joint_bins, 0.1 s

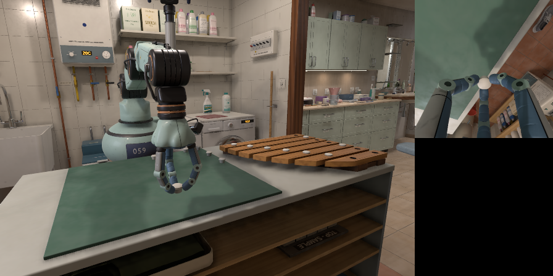R joints 3 70 28 0 76 -3, 713 -39 81, 3 -1 -100, 100 0 3, 21, tips 0 -18 146, 17 10 146, -15 9 147. Torso joints 317. Base. Camera 1193 -187 294, -88 42 -21, 43 90 -3

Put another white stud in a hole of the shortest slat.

128 128 128 128 128 128 10 128 128 128 128 128 128 128 128 128 128 128 129 128
